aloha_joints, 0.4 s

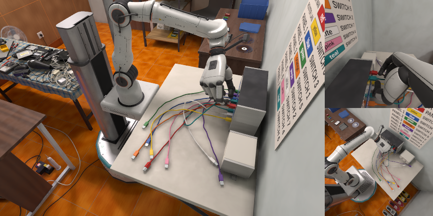R joints -7 3 101 -75 84 112, 638 -115 120, 50 -15 -85, -23 -97 4, 10, tips 25 45 155, 25 89 157, 9 63 104, -14 57 91, -31 56 81. Torso joints 310. Base. Camera 617 -735 698, -29 62 -73, 93 37 -5
[-0.122, 0.055, 1.764, -1.309, 1.466, 1.956, 0.07, 0.025, 0.045, 0.155, 0.025, 0.089, 0.157, 0.009, 0.063, 0.104, -0.014, 0.057, 0.091, -0.031, 0.056, 0.081, 0.310, 0.000, 0.000, 0.000]

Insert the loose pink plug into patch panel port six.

[-0.133, -0.023, 1.721, -1.337, 1.603, 1.828, 0.06, 0.025, 0.045, 0.154, 0.024, 0.088, 0.157, 0.009, 0.062, 0.106, -0.014, 0.057, 0.094, -0.031, 0.056, 0.084, 0.310, -0.001, 0.000, 0.000]
